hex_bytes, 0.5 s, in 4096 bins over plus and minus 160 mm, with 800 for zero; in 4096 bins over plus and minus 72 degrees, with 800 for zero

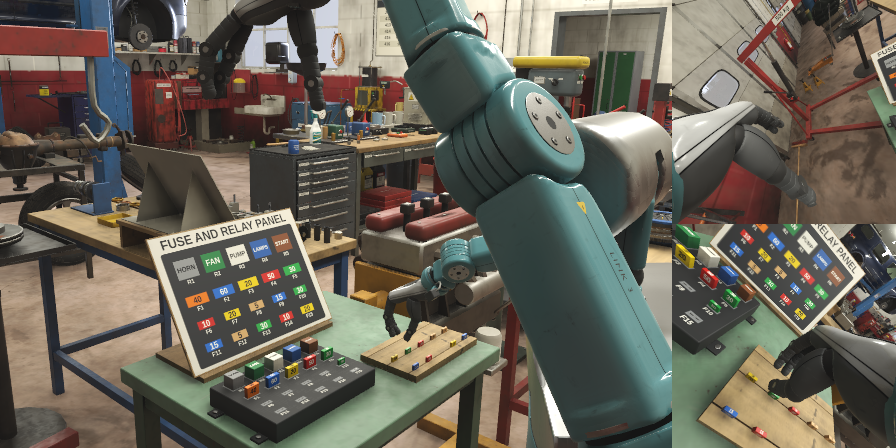R 151 564 1255, -5 100 4, -75 -7 66, 17, tips 15 31 124, 23 63 126, 6 63 125. L -77 31 689, -10 100 2, 98 10 -19, 96, tips 15 12 123, 21 -106 124, 4 -106 125. Base. Camera 639, 0 25 97, 100 -2 0

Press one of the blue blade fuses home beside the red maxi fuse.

2356377E5800800800D32800800800800800800800800800800800800800800800000800800800800800800800800800800800800
